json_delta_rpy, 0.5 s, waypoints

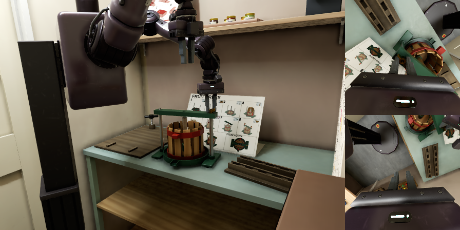R 334 -143 481, 0 0 -100, 99 12 0, 20. L 539 23 254, 0 0 -100, -95 31 0, 18. Base. Camera -75 -865 495, 42 88 -23, 90 -44 -5

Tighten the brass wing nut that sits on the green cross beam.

{"right": {"position": {"x": -1.0, "y": -0.1, "z": 0.2}}, "left": {"position": {"x": -2.0, "y": -0.1, "z": 0.5}, "rotation": {"roll": 0.1, "pitch": 0.1, "yaw": -1.4}, "grip": 0.27}, "base": {"forward": 0.0, "left": -0.1, "turn_left": 0.0}}
